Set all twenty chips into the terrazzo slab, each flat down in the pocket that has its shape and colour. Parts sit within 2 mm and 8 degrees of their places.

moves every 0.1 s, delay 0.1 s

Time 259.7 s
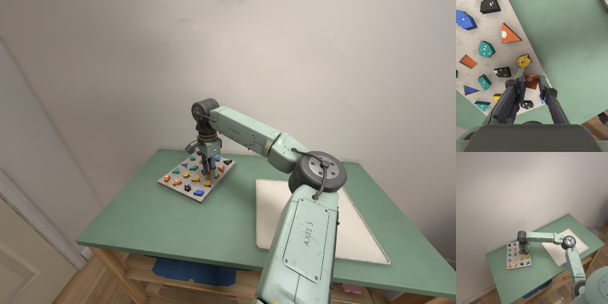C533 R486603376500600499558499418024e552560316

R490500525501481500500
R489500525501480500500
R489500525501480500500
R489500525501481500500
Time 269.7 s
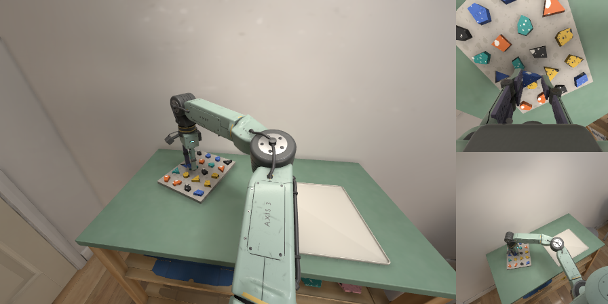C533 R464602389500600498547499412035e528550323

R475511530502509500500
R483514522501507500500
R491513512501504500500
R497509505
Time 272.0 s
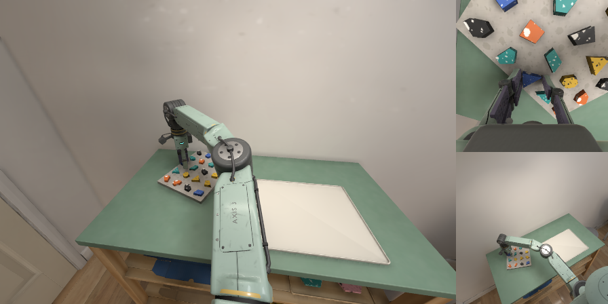C533 R454611401500600500535500406042e507559328

hold
hold
R500492500
R500483500500500500540
R500474498
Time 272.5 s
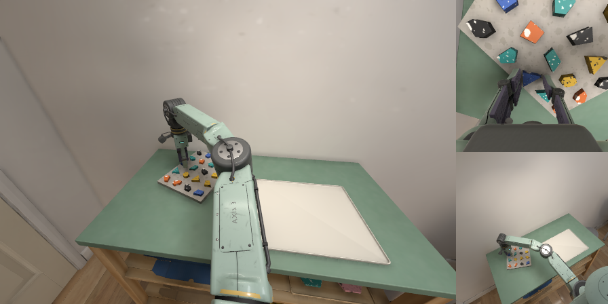C533 R453608401500600500535500406042e507558328

R502469495
R504465490
R505462485
R507464479
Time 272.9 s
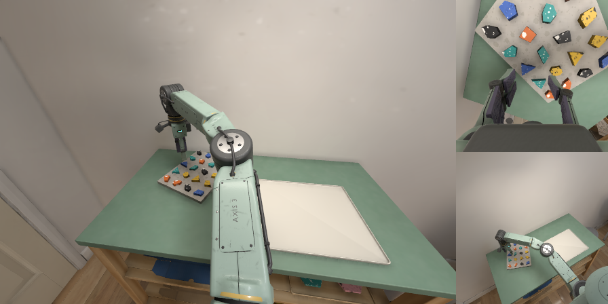C533 R455594397500600500535500406066e507552326

R508467476
R508471475
R507476477
R506483481
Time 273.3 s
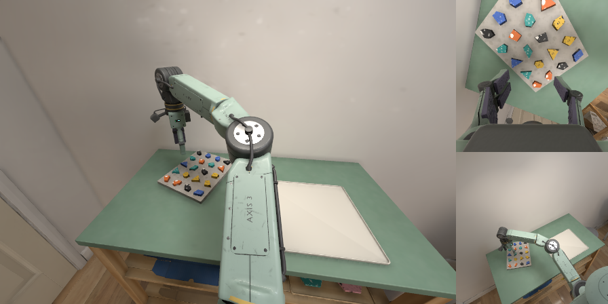C533 R458580387500600501535501406082e515543322

R505489486
R503494491
R501497496
R501499499
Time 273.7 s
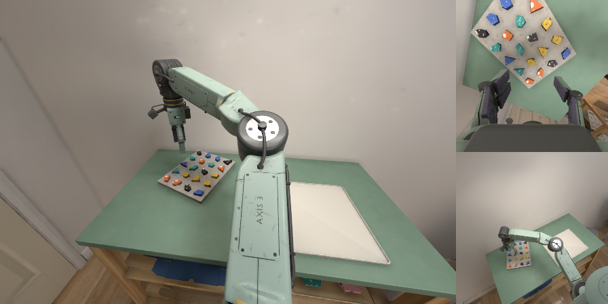C533 R460576382500600500535500406082e520539319

hold
hold
R500500500
hold
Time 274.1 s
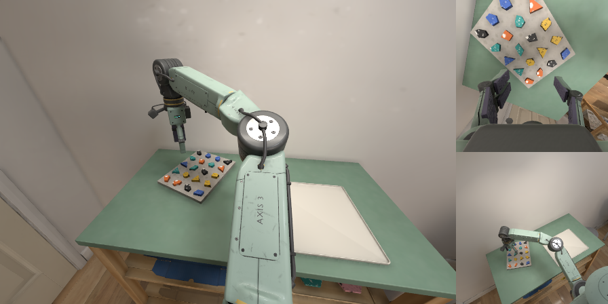C533 R460576382500600500535500406082e520539319

hold
hold
hold
hold
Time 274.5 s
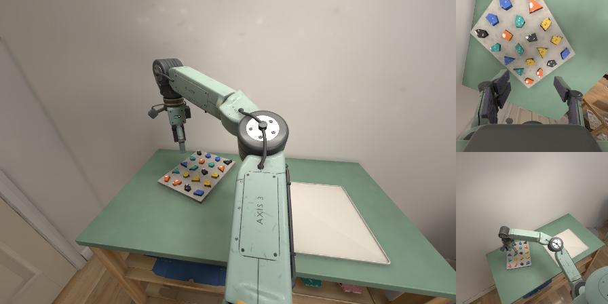C533 R460576382500600500535500406082e520539319

done
